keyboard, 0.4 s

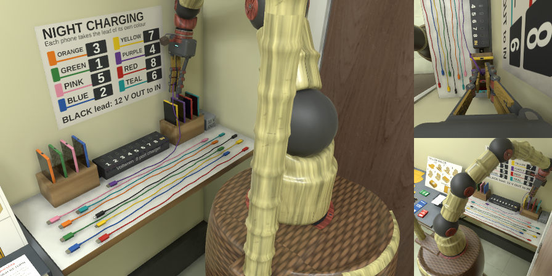R -106 491 1188, -15 98 -12, -71 -2 70, 11. Base. Camera 695, 0 51 86, 100 0 0

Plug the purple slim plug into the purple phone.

> f5 x5
